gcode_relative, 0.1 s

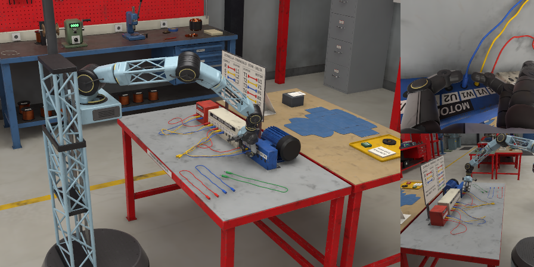R 835 -252 49, 7 34 -94, -9 94 34, 16, tips 0 -21 158, 30 120 161, 0 18 160, -30 120 161. Camera -655 -2411 1222, 45 81 -38, 87 -49 0

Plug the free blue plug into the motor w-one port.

G91 G1 X0.0 Y0.0 Z0.0 A0.0 B0.0 C0.0 S21.5
M100 (thumb) 0.0 1.1 -0.8
